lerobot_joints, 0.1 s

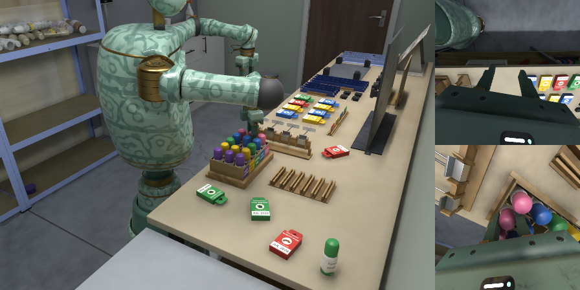R joints 93 17 -104 110 -127 92 57, 377 -25 92, 2 0 -100, 16 -99 0, 31. L joints 109 72 -104 116 125 -106 27, 410 359 190, 0 2 -100, 76 65 2, 50. Torso joints 354. Base. Camera 169 -1192 697, 6 88 -48, 100 -7 -2
{"right_j1.pos": 92.7, "right_j2.pos": 17.2, "right_j3.pos": -103.8, "right_j4.pos": 109.9, "right_j5.pos": -126.7, "right_j6.pos": 92.3, "right_j7.pos": 57.3, "right_grip.pos": 28, "left_j1.pos": 109.0, "left_j2.pos": 72.4, "left_j3.pos": -104.2, "left_j4.pos": 116.1, "left_j5.pos": 124.9, "left_j6.pos": -105.5, "left_j7.pos": 27.4, "left_grip.pos": 45, "t1.pos": 354.1, "forward.pos": 0.0, "left.pos": 0.0, "turn_left.pos": 0.0}

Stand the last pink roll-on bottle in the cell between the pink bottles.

{"right_j1.pos": 92.8, "right_j2.pos": 17.1, "right_j3.pos": -103.8, "right_j4.pos": 109.9, "right_j5.pos": -126.7, "right_j6.pos": 92.4, "right_j7.pos": 57.4, "right_grip.pos": 45, "left_j1.pos": 109.0, "left_j2.pos": 72.4, "left_j3.pos": -104.2, "left_j4.pos": 116.1, "left_j5.pos": 124.9, "left_j6.pos": -105.5, "left_j7.pos": 27.3, "left_grip.pos": 45, "t1.pos": 354.1, "forward.pos": 0.0, "left.pos": 0.0, "turn_left.pos": 0.0}
